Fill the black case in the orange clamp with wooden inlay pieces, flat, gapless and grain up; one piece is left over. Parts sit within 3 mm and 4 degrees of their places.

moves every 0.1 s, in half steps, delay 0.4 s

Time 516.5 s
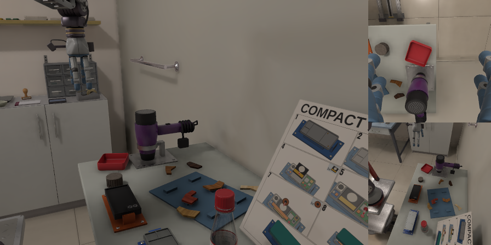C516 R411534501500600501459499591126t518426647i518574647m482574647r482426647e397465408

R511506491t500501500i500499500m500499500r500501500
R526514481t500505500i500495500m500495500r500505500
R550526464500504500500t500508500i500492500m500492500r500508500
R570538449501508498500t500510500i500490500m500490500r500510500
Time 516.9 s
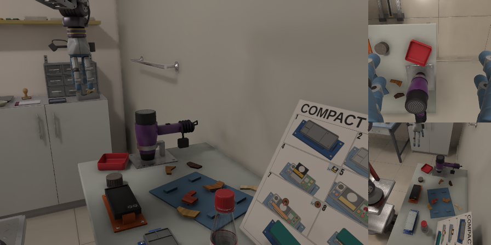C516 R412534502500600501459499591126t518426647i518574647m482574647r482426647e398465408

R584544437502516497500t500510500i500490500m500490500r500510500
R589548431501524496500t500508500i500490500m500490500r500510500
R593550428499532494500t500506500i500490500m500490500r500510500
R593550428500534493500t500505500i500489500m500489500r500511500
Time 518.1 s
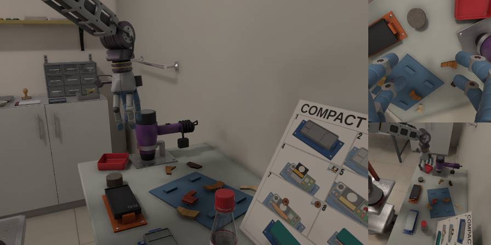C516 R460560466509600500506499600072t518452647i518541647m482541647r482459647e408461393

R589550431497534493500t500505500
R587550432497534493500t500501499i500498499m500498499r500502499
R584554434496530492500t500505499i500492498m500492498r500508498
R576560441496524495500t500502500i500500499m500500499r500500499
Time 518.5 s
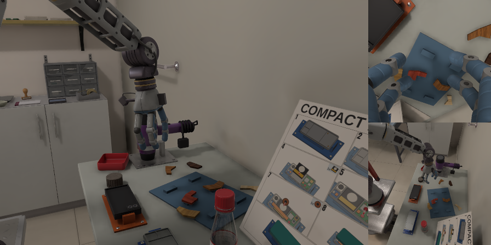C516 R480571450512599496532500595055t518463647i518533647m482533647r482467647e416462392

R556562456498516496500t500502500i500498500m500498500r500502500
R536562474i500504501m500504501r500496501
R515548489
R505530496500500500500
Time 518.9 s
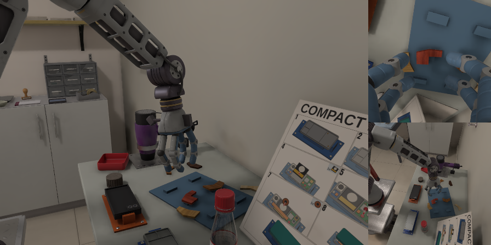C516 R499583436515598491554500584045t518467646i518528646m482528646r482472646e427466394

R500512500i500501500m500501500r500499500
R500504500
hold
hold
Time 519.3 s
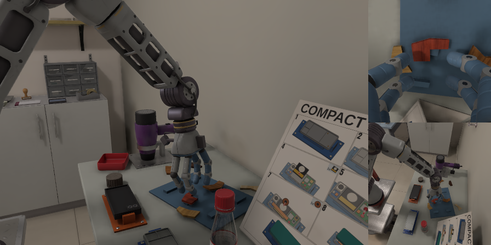C516 R506595431515598490558500581047t518468646i518531647m482531647r482469647e437472396

hold
R500504500
R502506501500502500500
R504508501
R504510501502502501500
R503512500
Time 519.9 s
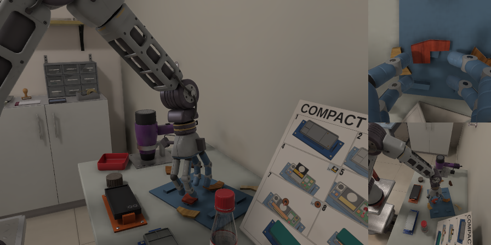C516 R506596431515598490558500581048t518468646i518532647m482532647r482468647e438472396

R501512498
R498512499
R500510500
R500510500
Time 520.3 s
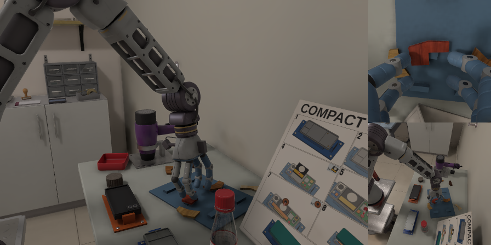C516 R506598431515598490559499581048t518468646i518532647m482532647r482468647e439473397

R500512500
R500512500
R500498500
Rt500501501
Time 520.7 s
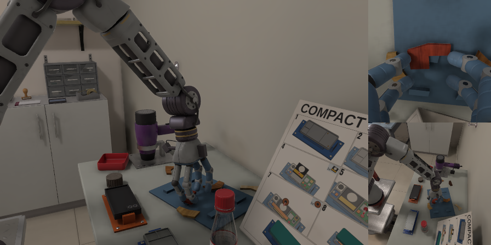C516 R506600431514598490559499581048t518468646i518532647m482532647r482468647e441474398

hold
hold
hold
hold
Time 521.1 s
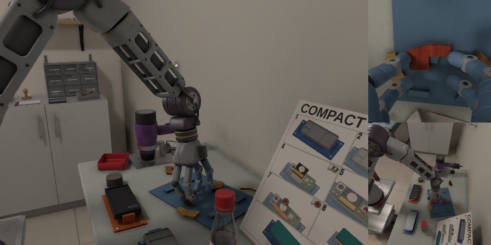C516 R506600431514598490559499581048t518468646i518532646m482532647r482468647e441474398

R500502500
Rt500503499i500498500m500498500r500502500
Rt500506500i500495500m500495500r500505500
R500502500
Rt500505500m500495500r500505500
R500504500t500501500i500495500m500496500r500504500
Rt500503499i500497499
Rt500507498i500492498m500494498r500506498
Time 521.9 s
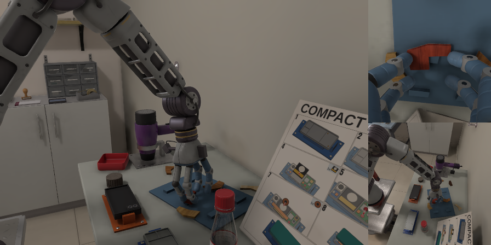C516 R506600431514598490559500581044t518471647i518531647m482529647r482471647e441474398

Rr500506498
hold
hold
R500488500
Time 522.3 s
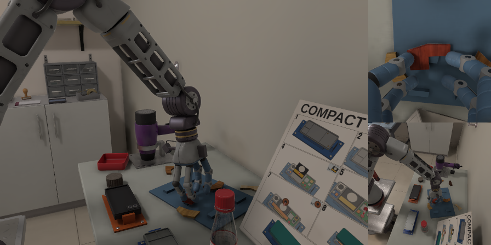C516 R506600431514598490559499581041t518472647i518529646m482524647r482476647e441474398

R492472497500504500500
R466456486500514500500
R435452471497526500500
R406464460498538499500t500505499i500494499m500502501r500497501
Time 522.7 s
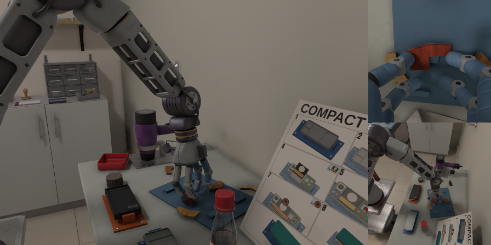C516 R506600431514598490559500581041t518473647i518529646m482520645r482481645e441474398

R390486454498544499500
R386496451499546502500
R389500453499544502500i500494499
R405504462499534502500
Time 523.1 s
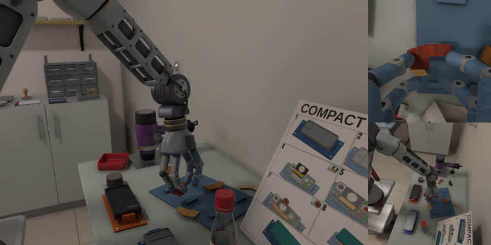C516 R496591426513598488570500572041t518473647i518530646m482520645r482481645e433469393

R425508471499522502500
R453512479499512502500
R475514490
hold
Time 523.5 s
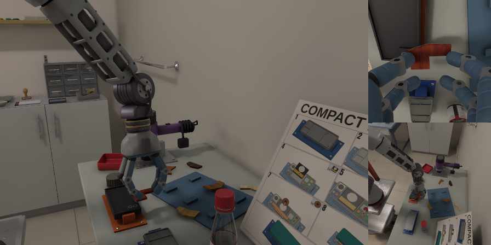C516 R472590416509598484589499545041t518473647i518530647m482522646r482478646e418461385

hold
hold
hold
R500506497498500499500
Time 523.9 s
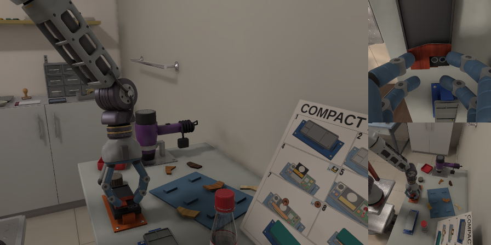C516 R463593412507598483592500538041t518473647i518530647m482522646r482478646e413459383

R501510496497498498500
R500510497
R500506500
R500506500
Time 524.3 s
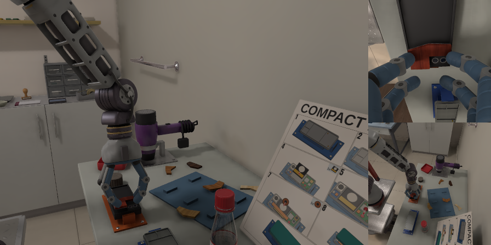C516 R463593412507598483592500538041t518473647i518530647m482522646r482478646e413460383

R502506501
R503506500t500505499i500493499m500499500r500501500
R504506498
R501504498i500492498r500502499
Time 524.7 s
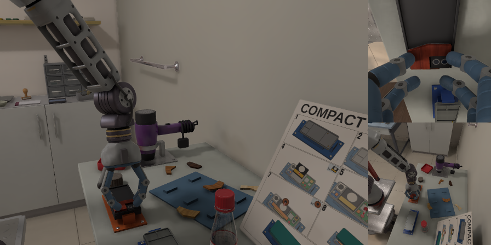C516 R463595411508598482592500539041t518473647i518530647m482522646r482478646e414460384

Rt500506498i500491498m500498499r500502499
hold
hold
R500500500500500500500
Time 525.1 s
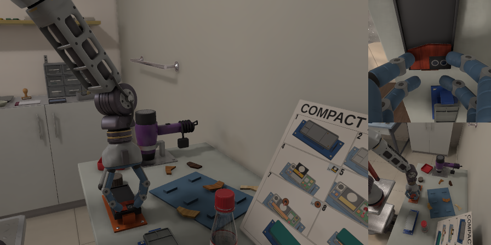C516 R464596411508598482592500539041t518473647i518530646m482521646r482479646e415460385

hold
hold
hold
hold
hold
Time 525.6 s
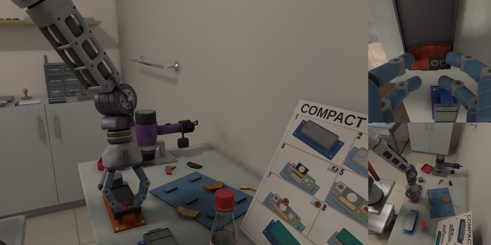C516 R464596411508598482592499539041t518473647i518529646m482520645r482480645e415460384

hold
hold
Ri500492499
Rt500503499i500495499m500504501r500496501
Rt500498500i500501500m500510502r500490502
Rt500494500i500504500m500513502r500487502
Rt500494500
Ri500504500m500506500
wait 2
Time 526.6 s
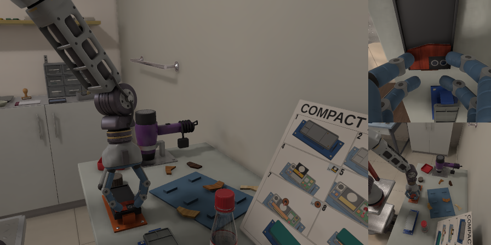C516 R464596411508598482592500539041t518472646i518529646m482523646r482477646e415460384

R500498500r500499500
R500494500
R503488500t500502500i500498500m500498500r500501500
R510482500500498500500t500503500i500496500m500496500r500505499
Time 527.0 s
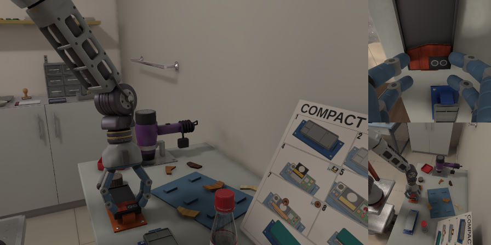C516 R464596411508598482592500539051t518466646i518533646m482533647r482467647e415460385

R522478501500488500500t500505499i500492499m500492499r500509498
R539482503500462500500t500501500i500499500m500498500r500502500
R553488505502436501500t500499500m500502500r500497500
R559496507502420501500i500503501r500495501
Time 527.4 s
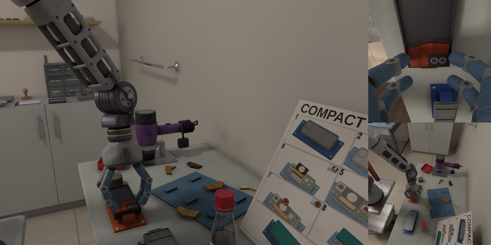C516 R464594411508598482592500540050t518467646i518533646m482533647r482467647e414460384

R557498509502414501500
R557500513500410500500
R555500512500410500500
R551500512502412501500
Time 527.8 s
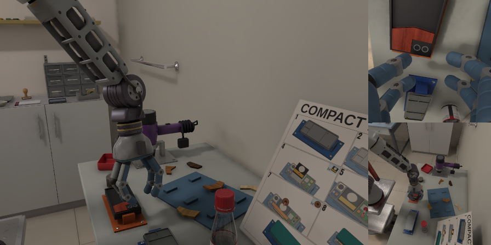C516 R473591412513598486573500568045t518469646i518530646m482530646r482470646e414460382

R546500511502416501500
R545502512500418500500
R544502511500418500500
R541502512502418501500
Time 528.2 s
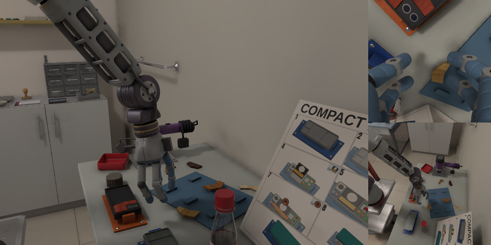C516 R486590415518598497515500599047t518469646i518531647m482531646r482468647e419461382

R539506511502418501500
R537510509500424500500
R535516506500436500500
R527522504500458500500
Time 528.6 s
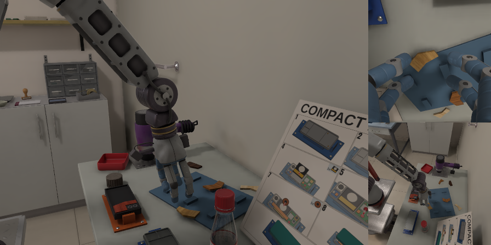C516 R495591418516598508456500590047t518469646i518531647m482532646r482468647e425463382

R513524502500482500500
R504516501501494498500
R501508498
R500502500
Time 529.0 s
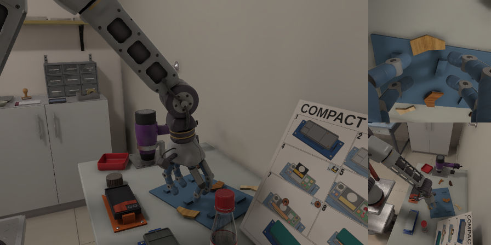C516 R503593420509598515417499556047t518469646i518531647m482532646r482468647e434466383

hold
hold
R499504502
R497510505
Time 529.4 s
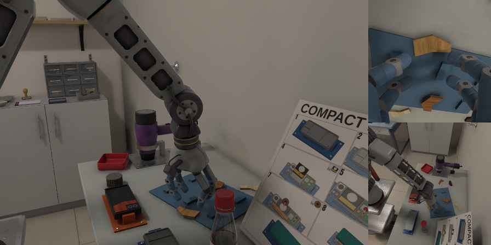C516 R504596420509598516414500552047t518469646i518531647m482532646r482468647e437468384

R496520509
R496526509
R495524507
R498514503
R500508500
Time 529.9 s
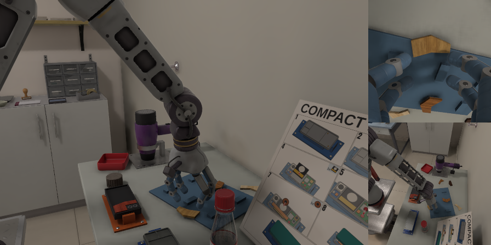C516 R504598421509598515415500552047t518469646i518531647m482532646r482468647e438469384

hold
hold
Rt500501501i500498500m500498500r500502500
Rt500504500i500495500m500495500r500505500
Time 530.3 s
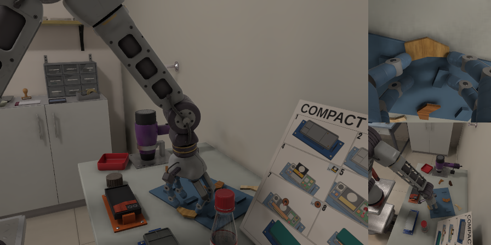C516 R503602422509598515415500552047t518469646i518531647m482532646r482468647e440470386

hold
Rt500505500i500495500m500496500r500505500
Rt500504500i500495500m500496500r500504500
Rt500502499i500496499r500503499
Rt500505499i500492498m500494499r500506499
hold
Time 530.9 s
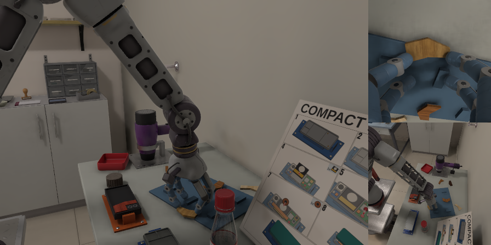C516 R503602422509598515415500552042t518471646i518529647m482528646r482472647e440471386

Ri500492498r500504499
hold
hold
R500486500500502500500
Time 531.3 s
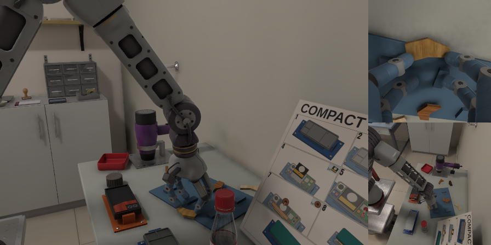C516 R503602422509598515415500552041t518471646i518528647m482524646r482476646e440471386

R497470500500508500500
R488458499498532499500t500504499i500493499m500501500r500499501
R478456497497560500500t500503499i500495499m500502500r500497501
R466462493499576502500
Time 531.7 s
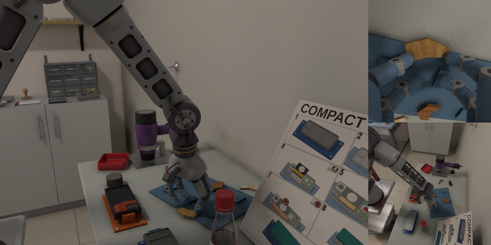C516 R503602422509598515415500552041t518471647i518528647m482520645r482480645e440471386

R459476493499584502500
R454488492499588502500t500504499i500494499r500500499
R451494492499588502500t500505499i500493498m500499500r500502499
R448496490499588502500i500492498m500498499
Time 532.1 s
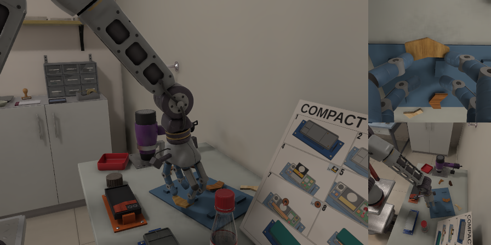C516 R500593422513599511435500576041t518471647i518528647m482521645r482479646e433466384

R444498489499590502500
R441500490500592503500
R440500492502592501500
R439502493500590500500
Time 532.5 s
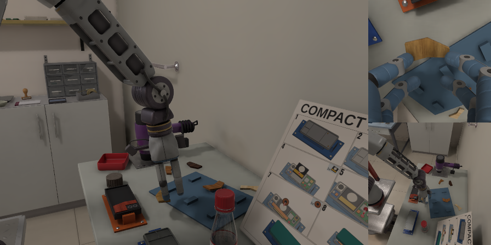C516 R490591419516599501494500600041t518471647i518528647m482522645r482479645e424463384

R439502493500586500500
R442504495502574501500
R443506497502558501500
R457510499499536502500
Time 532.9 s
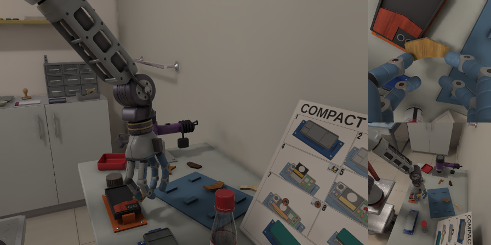C516 R477591417513599492558499581041t518471647i518528647m482520645r482480645e417461383

R473514500499516502500i500493498m500501501r500499500
R490512500t500503499i500495499m500502501r500498501
R496504499502500501500
hold
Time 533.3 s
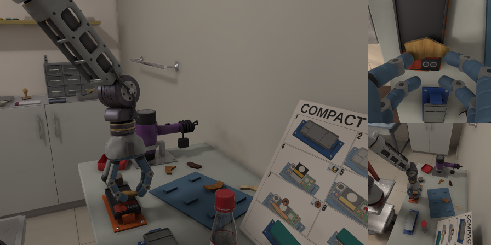C516 R464592416507599488590499544041t518471647i518528647m482520645r482480645e412459382

hold
R503504502
R504506501501498498500
R503508500
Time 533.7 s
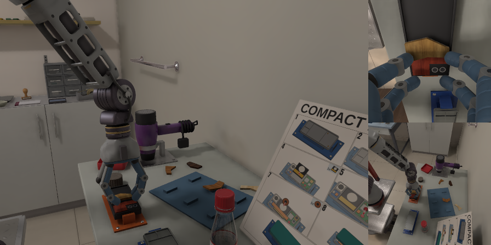C516 R461594416506599488592499540041t518471646i518528647m482522645r482478646e412459383

R500508500
R502508501
R500506500
R501504498
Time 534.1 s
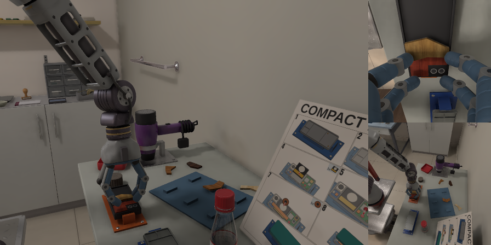C516 R462594416507599488591499541041t518471646i518528647m482522645r482478646e413460383

R503502500
R503502500
hold
R500502500
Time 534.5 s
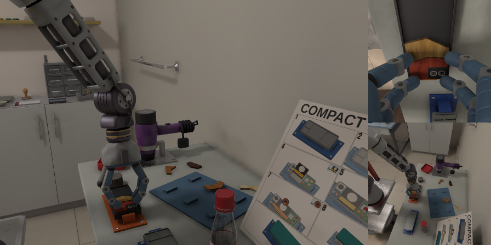C516 R462596416507599488591499541041t518471646i518528647m482522645r482478646e414460384

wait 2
Ri500496499m500502500r500499500
Rt501500500i500501500m500506501r500495501
Rt500497500i500505500m500510501r500490501
Rt500496500i500506500m500510501r500490501
Rt500495500i500507500r500493500
Ri500506500
